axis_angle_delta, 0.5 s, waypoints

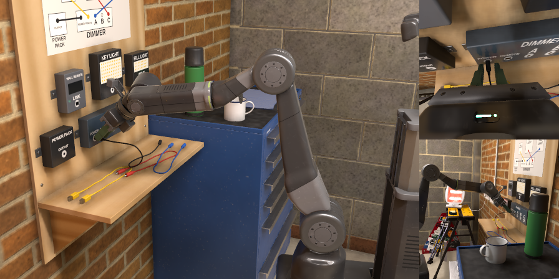R 713 -122 128, 69 -19 -70, -27 -96 0, 24. Base. Camera 188 1148 589, 15 -93 -33, -99 -16 1

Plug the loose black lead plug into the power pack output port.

position: -5.6 -13.6 -0.6; rotation: 0.10 0.09 -0.99 32.2; gripper: 2.7
base: 0.0 0.0 0.0
